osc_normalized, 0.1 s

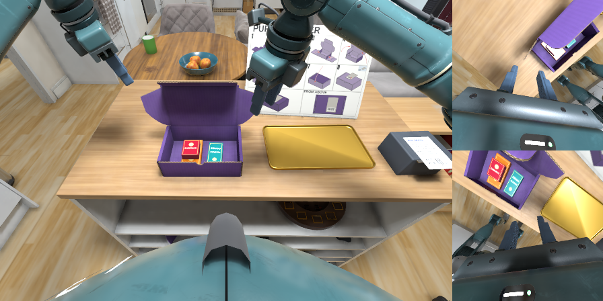R 472 -78 1101, 12 13 -98, 71 -71 -1, 40. L 560 238 1120, 20 -19 -96, -85 -53 -7, 40. Base. Head 0 49. Camera 107 0 1365, 66 0 -75, 0 -100 0

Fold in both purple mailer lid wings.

[0.120, 0.000, 0.031, -0.009, 0.003, 0.189, 0.28, 0.030, -0.023, -0.002, 0.005, 0.030, -0.095, 0.27, 0.000, 0.000, 0.000, 0.000, 0.000]
